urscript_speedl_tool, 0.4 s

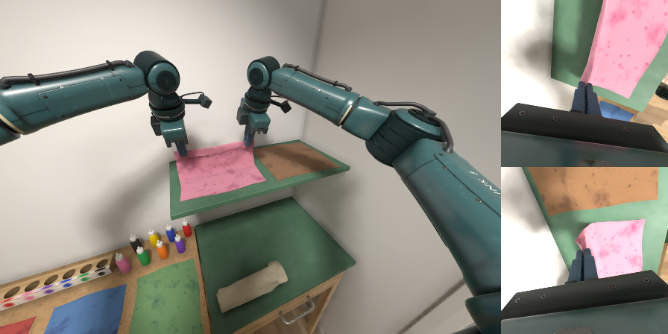R -9 198 511, -19 92 34, 35 39 -85, 2. L -193 198 434, -10 92 38, 34 38 -86, 2. Base. Head -12 30. Camera 1460, 0 50 87, 100 0 0

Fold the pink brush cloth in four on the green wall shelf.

speedl(in_tool([0.000, -0.008, 0.023, -0.02, -0.01, 0.00]), a=5) # right
rq_move(248) # right
speedl(in_tool([-0.003, -0.009, 0.023, -0.02, 0.00, 0.00]), a=5) # left
rq_move(248) # left
set_base([0.000, 0.000, 0.000])
set_head([0.00, 0.00])
